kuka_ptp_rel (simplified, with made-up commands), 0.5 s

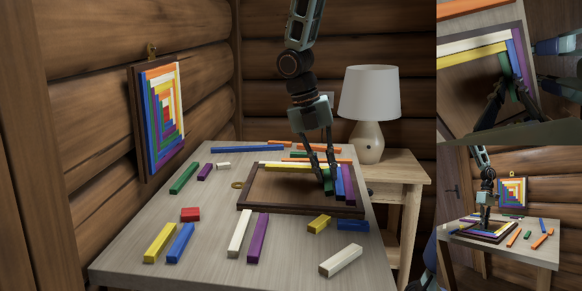R joints 0 47 -16 120 16 31 62, 343 -99 45, -28 0 -96, -96 0 28, 19. Torso joints 442. Base. Camera 375 802 403, 24 -92 -30, -97 -24 -5

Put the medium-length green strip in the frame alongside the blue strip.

PTP_REL {A1 0.08, A2 0.02, A3 0.02, A4 0.01, A5 0.00, A6 -0.03, A7 -0.06}
GRIP(34.0)
